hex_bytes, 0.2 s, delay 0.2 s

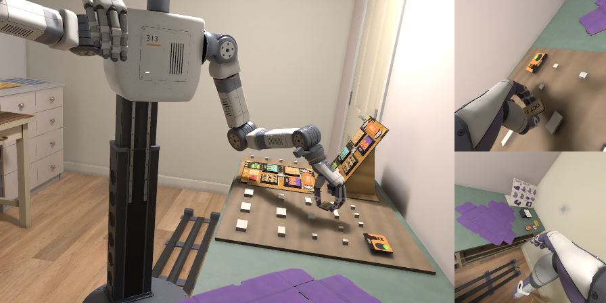R -228 39 806, 0 100 0, 52 0 -86, 96, tips 15 -12 123, 21 106 124, 4 106 125, -13 107 122, -28 104 102. L 361 454 1147, 0 100 1, -85 0 53, 29, tips 16 -25 124, 24 -69 126, 6 -69 126, -10 -40 64, -22 -39 58. Base. Camera 517, 3 26 96, 99 -10 0

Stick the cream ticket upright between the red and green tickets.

800800800800800800000800800800800800800800800800800800800800800800770A1B7F97EB7FFB36BB1800800800800800800800800800800800800800800800800800800
